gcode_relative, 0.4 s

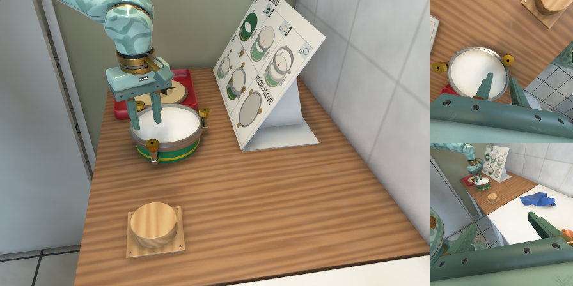R 361 -187 276, 35 81 -47, 94 -34 11, 110. L 418 440 105, 1 1 -100, -85 -52 -1, 36. Base. Camera 570 -142 504, -1 79 -62, 100 2 0

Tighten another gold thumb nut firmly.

T2 G91 G1 X-8.4 Y21.2 Z1.9 A-0.6 B-0.1 C42.3 S36.2
